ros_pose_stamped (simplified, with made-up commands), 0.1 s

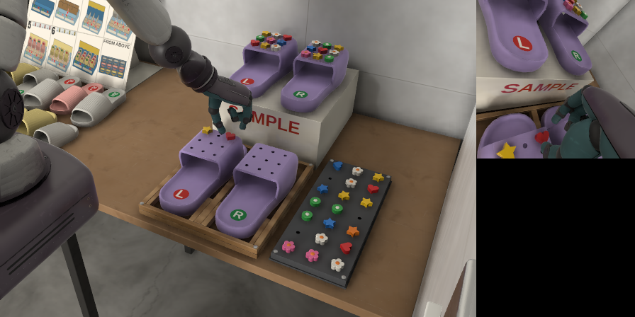R 531 -101 101, 3 -3 -100, 73 -69 4, 18, tips 15 24 125, 15 70 126, 6 44 74, -9 40 66, -21 39 60. Base. Camera -233 -516 656, 71 37 -59, 46 -89 0
pose: {position: {x: 0.5314, y: -0.1010, z: 0.1007}, orientation: {x: 0.918, y: 0.396, z: 0.007, w: 0.017}}
gripper: {position: 0.0175}
thumb: {thumb_x: 0.0153, thumb_y: 0.0242, thumb_z: 0.1246}
index: {index_x: 0.0153, index_y: 0.0696, index_z: 0.1260}
middle: {middle_x: 0.0065, middle_y: 0.0438, middle_z: 0.0741}
ring: {ring_x: -0.0095, ring_y: 0.0399, ring_z: 0.0657}
little: {little_x: -0.0213, little_y: 0.0393, little_z: 0.0596}
base: {forward: 0.0000, left: 0.0000, turn_left: 0.000}

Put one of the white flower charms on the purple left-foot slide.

pose: {position: {x: 0.5387, y: -0.1408, z: 0.1134}, orientation: {x: 0.916, y: 0.400, z: 0.006, w: 0.018}}
gripper: {position: 0.0178}
thumb: {thumb_x: 0.0154, thumb_y: 0.0240, thumb_z: 0.1245}
index: {index_x: 0.0152, index_y: 0.0698, index_z: 0.1259}
middle: {middle_x: 0.0064, middle_y: 0.0438, middle_z: 0.0742}
ring: {ring_x: -0.0095, ring_y: 0.0400, ring_z: 0.0653}
little: {little_x: -0.0211, little_y: 0.0393, little_z: 0.0597}
base: {forward: 0.0001, left: 0.0002, turn_left: 0.000}
